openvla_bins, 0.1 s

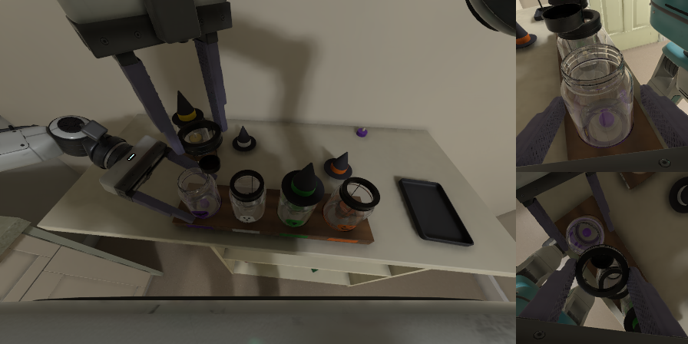R -89 -60 261, 1 62 79, 74 -53 41, 65. L -128 53 386, 86 47 21, -27 76 -59, 97. Base. Head 0 52. Camera 1308, 0 -61 -79

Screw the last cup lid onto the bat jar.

119 131 128 129 119 117 110 128 128 128 128 128 128 194 128 128 128 128 128
